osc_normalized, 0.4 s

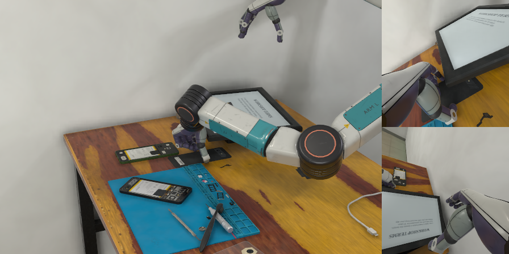R 540 13 275, 0 0 -100, 100 0 0, 93, tips 15 -10 122, 21 103 119, 4 105 123, -13 105 119, -28 101 98. L 615 285 10, -15 -13 -98, -70 71 2, 40, tips 15 -7 117, 15 -88 118, 6 -36 87, -9 -31 78, -18 -32 70. Camera 44 1599 692, 38 -84 -39, -91 -40 -2

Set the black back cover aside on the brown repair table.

[0.000, 0.000, 0.000, 0.000, 0.000, 0.000, -1.00, 0.000, 0.000, 0.000, 0.000, 0.000, 0.000, 0.000, 0.000, 0.000, 0.000, 0.000, 0.000, 0.000, 0.000, 0.000, 0.001, 0.001, -0.012, 0.003, -0.005, 0.002, 0.58, 0.002, -0.036, -0.046, 0.003, 0.031, -0.046, 0.000, 0.000, 0.000, 0.000, 0.000, 0.000, 0.000, 0.000, 0.000]
